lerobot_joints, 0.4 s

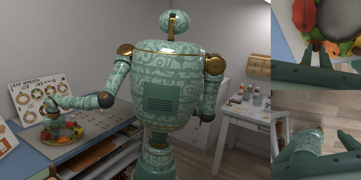R joints 5 4 -12 95 43 -118 52, 362 -196 789, 0 0 -100, 0 -100 0, 110. L joints -49 0 87 86 84 -102 -16, -233 556 865, 0 0 -100, 69 -73 0, 19. Torso joints 428. Base. Camera -1131 -106 1530, 92 22 -33, 25 -97 6
{"right_j1.pos": 4.9, "right_j2.pos": 3.6, "right_j3.pos": -11.9, "right_j4.pos": 94.9, "right_j5.pos": 43.4, "right_j6.pos": -117.6, "right_j7.pos": 51.8, "right_grip.pos": 100, "left_j1.pos": -48.9, "left_j2.pos": 0.1, "left_j3.pos": 86.5, "left_j4.pos": 86.0, "left_j5.pos": 84.3, "left_j6.pos": -102.3, "left_j7.pos": -15.9, "left_grip.pos": 17, "t1.pos": 428.5, "forward.pos": 0.0, "left.pos": 0.0, "turn_left.pos": 0.0}

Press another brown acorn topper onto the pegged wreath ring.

{"right_j1.pos": 4.8, "right_j2.pos": 3.4, "right_j3.pos": -12.0, "right_j4.pos": 95.2, "right_j5.pos": 43.3, "right_j6.pos": -117.9, "right_j7.pos": 52.0, "right_grip.pos": 100, "left_j1.pos": -47.8, "left_j2.pos": 0.9, "left_j3.pos": 85.8, "left_j4.pos": 83.4, "left_j5.pos": 82.4, "left_j6.pos": -100.7, "left_j7.pos": -17.4, "left_grip.pos": 10, "t1.pos": 428.1, "forward.pos": 0.1, "left.pos": -0.1, "turn_left.pos": 0.0}
